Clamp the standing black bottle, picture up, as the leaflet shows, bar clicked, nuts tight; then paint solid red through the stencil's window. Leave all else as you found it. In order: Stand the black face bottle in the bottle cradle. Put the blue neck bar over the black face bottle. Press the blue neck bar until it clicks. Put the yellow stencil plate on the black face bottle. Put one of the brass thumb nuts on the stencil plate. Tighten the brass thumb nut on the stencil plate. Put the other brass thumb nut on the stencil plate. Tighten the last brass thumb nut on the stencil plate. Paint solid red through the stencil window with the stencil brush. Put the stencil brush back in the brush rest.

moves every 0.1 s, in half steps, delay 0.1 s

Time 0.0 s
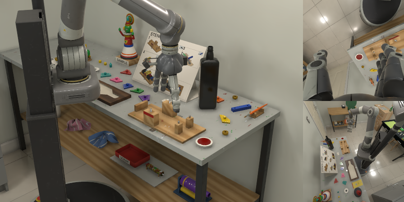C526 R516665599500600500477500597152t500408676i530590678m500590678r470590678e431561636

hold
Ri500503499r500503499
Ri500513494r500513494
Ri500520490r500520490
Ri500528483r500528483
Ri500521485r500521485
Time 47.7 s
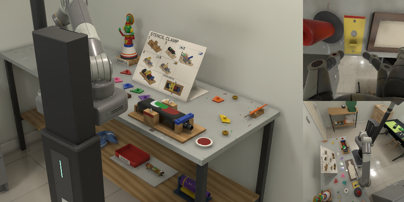C526 R378711792500600500569500428055t500459676i530624657m500538678r470625657e415602710

R500498500
hold
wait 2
R499512502
R499522502502498499500
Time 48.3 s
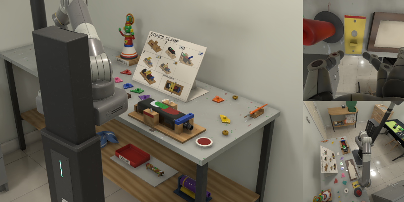C526 R378711792500600500569500428055t500459676i530624657m500538678r470625657e415602710

R499526504
R497522503
R499514502
hold
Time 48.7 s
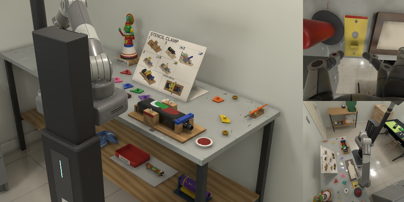C526 R378716793500600500570500429055t500459676i530624657m500538678r470625657e414605711

hold
hold
hold
hold
hold
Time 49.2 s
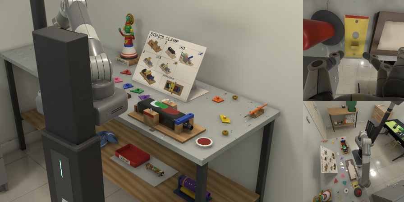C526 R378717793500600500570500429055t500459676i530624657m500538678r470625657e414605711

R499500498
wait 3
R508514500t500505500m500495500
R514528498500502500500
R514538498m500495500
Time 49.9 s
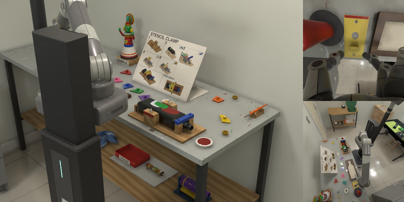C526 R379719793500600500570500429052t500461676i530624657m500536678r470625657e414606711

R508538500500502500500m500497500
R504536501t500508498i500495504m500488497r500496503
R500532500t500503499i500500501m500496499r500499500
R502518499t500507499i500496504m500490498r500496504
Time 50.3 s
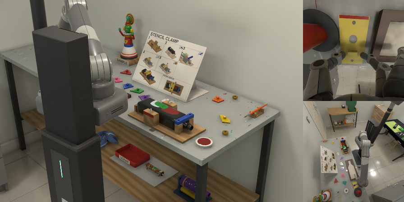C526 R380727793500600500569500428037t500467675i530622659m500528677r470622659e414609713

Rt500498501i500503498m500506502r500503498
hold
Rt500496502
Rt500502501m500498501
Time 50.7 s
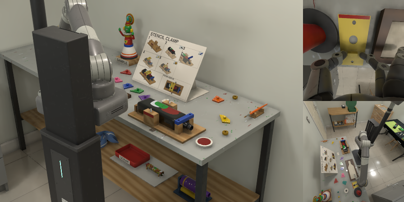C526 R380728793500600500569500428037t500468675i530624658m500529677r470624658e414610714

Rt500503501
Rt500504500
Rt500505500m500495500
Rt500505500m500495500
Rt500501500m500495500
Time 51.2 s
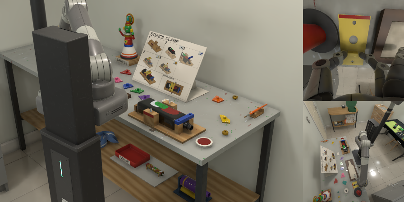C526 R380728793500600501569501428033t500470676i530625657m500526678r470624657e414610714

Rm500499500
Rt500510497i500498501m500486495r500499501
Rt500520493i500495504m500473488r500495504
Rt500528489i500493506m500462481r500491507
R499500498i500492506r500492506
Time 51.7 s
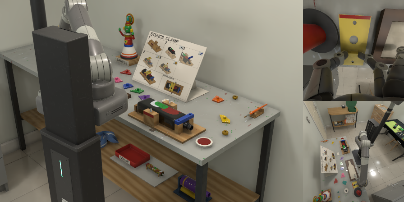C526 R380728793500600501569501428026t500473675i530621660m500522677r470621660e414610714

R501482498i500492506r500492506
R503462497499498498500i500492506r500492505
R514456490500490500500i500492505r500492505
R523466479498482501500i500492505r500492505
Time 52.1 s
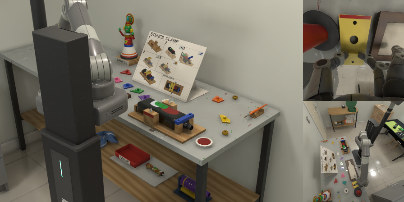C526 R381723792500600501570500429025t500474675i530612667m500522677r470610668e414608712

R536478473498474501500i500492505r500492505
R544486466500468500500i500492505r500492505e539456484
R549488461499464498500i500492504r500492504e543456483
R551486460499464498500
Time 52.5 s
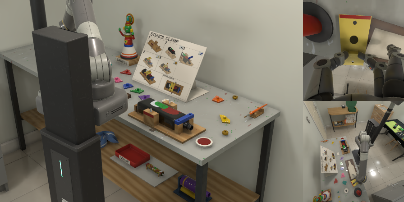C526 R389719786500600501584500446025t500474675i530602673m500522677r470601673e421598709

R551488460500464500500r500496502
R550490458498462501500i500497501r500497501
R551488460498462501500
R549488461498464501500
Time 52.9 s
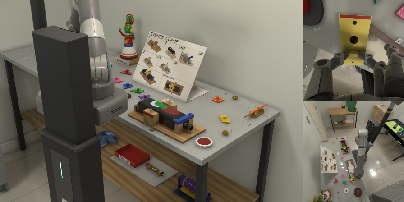C526 R400716777500600501596500472025t500474675i530596676m500522677r470595676e430589704

R551488460498464499500
R551488460499464498500
R551488462500464500500
R551488460498464501500
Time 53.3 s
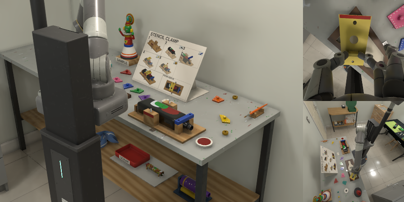C526 R412714768500600501600500501025t500474675i530595676m500522677r470595676e438581699

R553488459498464499500
R551488460500462500500
R549488461500464500500
R551488460498464499500
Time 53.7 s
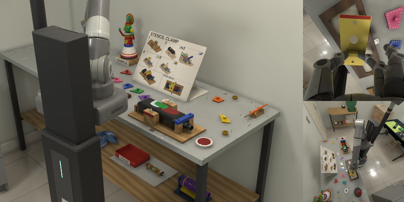C526 R423711759500600501596500530025t500474675i530595676m500522677r470595676e446575692

R551488460498464499500
R549488461498464501500e538482466
R551488460498464501500e538482466
R551490460500464500500
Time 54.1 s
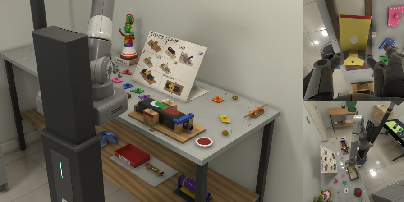C526 R434709750500600500583500555025t500474675i530595676m500522677r470595676e454570684

R549490461500464500500
R550488458498464501500
R551488460498464501500
R551488460498464499500
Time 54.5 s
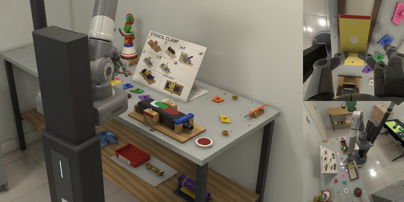C526 R445706741500600500564500577025t500474675i530595676m500522677r470595676e460566676

R549488461498462499500
R551488460500462500500
R551490460500464500500
R551490460498464501500
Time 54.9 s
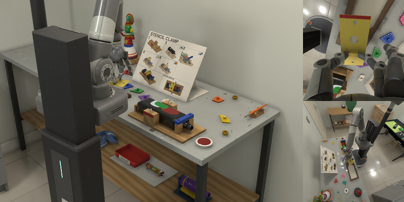C526 R457704732500600501539499592025t500474675i530595676m500522677r470595676e463562667

R549488461498464501500
R549488461500464500500
R551488460499464498500
R551488460498464499500
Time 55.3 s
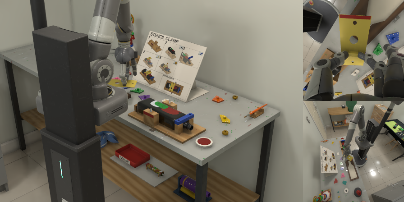C526 R468701723500600501512499599025t500474675i530595676m500522677r470595676e465559658

R551490460498462501500
R551488460500462500500
R549488461500464500500
R549488461498464501500
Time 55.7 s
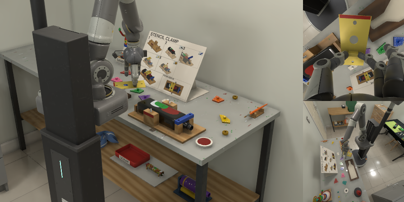C526 R479699714500600501483499599025t500474675i530595676m500522677r470595676e464557650

R551490460498462501500
R553490459499462498500
R551488460499464498500
R549488461499464498500
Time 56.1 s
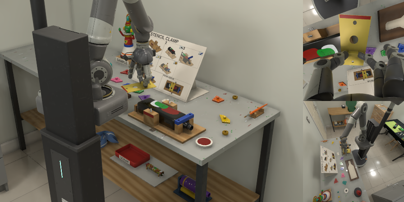C526 R490696706500600500455500589025t500474675i530595676m500522677r470595676e463556644

R548490463500466500500
R542492467498468501500
R531498476498476499500
R518504484499486498500
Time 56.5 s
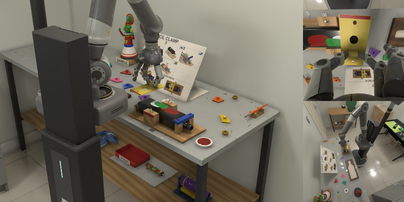C526 R500694698500600500434500575025t500474675i530595676m500522677r470595676e461555640

R508504491
R501502498
hold
hold
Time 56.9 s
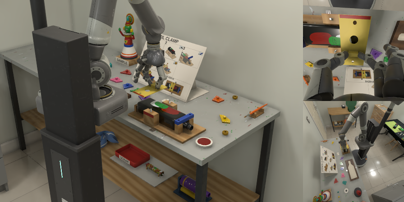C526 R502695696500600500431500573025t500474675i530595676m500522677r470595676e462555640

hold
R509504489
R520510475
R527516465e521504487
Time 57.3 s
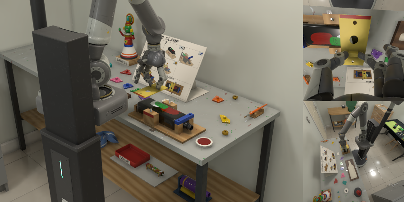C526 R503696695500600500431500573025t500474675i530595676m500522677r470595676e462555640

R531520457e525504486
R533522455500498500500e522504489
R531520457e521506492
R527516463
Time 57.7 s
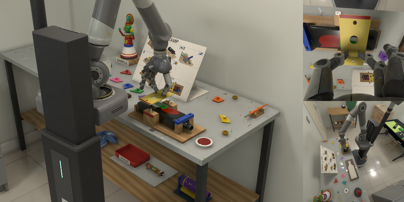C526 R510701686500600500431500572025t500474675i530595676m500522677r470595676e467556637

R521514471
R512512484
R505512496
R500514500
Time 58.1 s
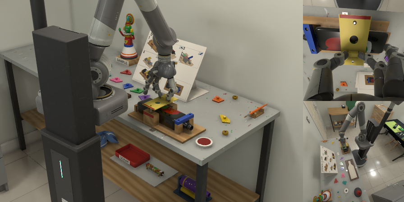C526 R514704681500600500431500572025t500474675i530595676m500522677r470595676e471557636

R500514500
R500516500
R500518500
R500520500
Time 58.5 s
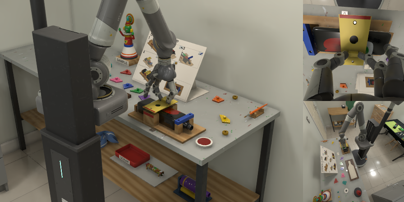C526 R514708681500600500431500572025t500474675i530595676m500522677r470595676e475558637

R500520500
R498512501
hold
hold
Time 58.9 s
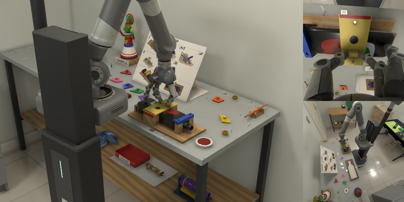C526 R514711681500600500431500572025t500474675i530595676m500522677r470595676e478560638

Rt500519493m500471487
Rt500507498m500489497
Rt500499500m500501500
Rt500498500m500502500
Rt500497500m500503500
Rt500496500m500503500
Rt500488500i500514493m500512500r500514493
Rt500486501i500520489m500514501r500517491
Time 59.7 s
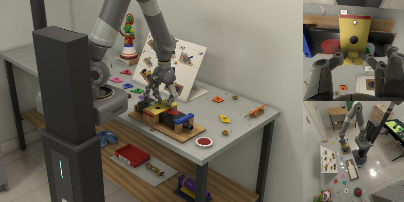C526 R514711681500600500431500572031t500471675i530595676m500525677r470595676e478560638

Rt500487501i500522486m500514501r500517490
Rt500490501i500515489m500510501r500516489
Rt500499500i500510492m500508500r500513490
Rt500504500i500506495m500506501r500509492
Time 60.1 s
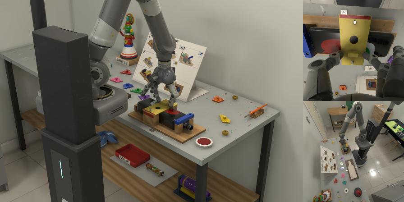C526 R514711681500600500431500572057t500457676i530618663m500537677r470615665e478560638

R500500500r500505496
Ri500502498m500497501
R500494500m500494500r500501499
R500476500
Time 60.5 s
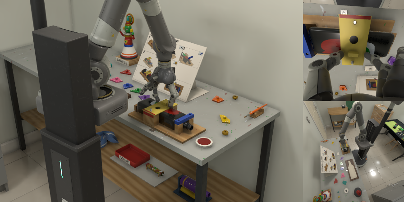C526 R514711681500600500431500572059t500460676i530624658m500542678r470625657e478560638

R504454501r500500499
R526444503r500505496
R553446509502500499500m500499500r500505496
R580460516503502497500
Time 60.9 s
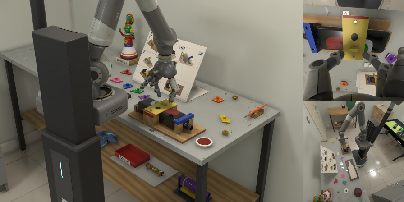C526 R516702681501600500431500572053t500461676i530624657m500537678r470621661e471557636

R597472517503502497500r500502498
R604478520503500497500
R604480521503500495500
R603484524503500495500
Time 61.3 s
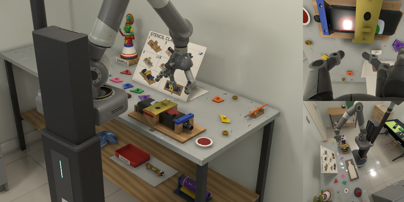C526 R536695685503600503431500572052t500461676i530624657m500537678r470625657e479560634

R602488526505500494500
R603498530505502494500
R601506537505500494500
R595516545504500493500
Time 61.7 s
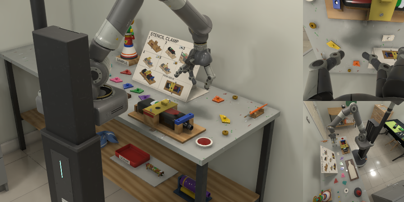C526 R559692691505600506431499573052t500461676i530624657m500537678r470625657e493567635

R591526548504500493500
R584538552505500494500
R579546556505500494500
R576548561504500493500
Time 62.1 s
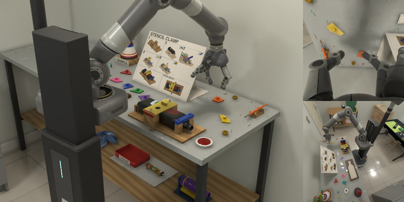C526 R580698701508599508431499573052t500461676i530624657m500537678r470625657e509579641

R572544566506500492500
R570538573506500492500
R568534576506500492500
R561528580
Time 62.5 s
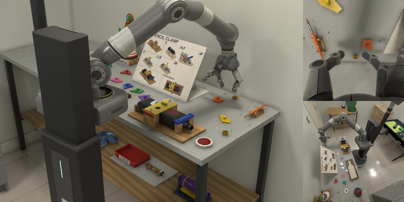C526 R596707716511599511431500573052t500461676i530624657m500537678r470625657e520595651

R552524577505500494500
R532532553
R514540525
R504526507
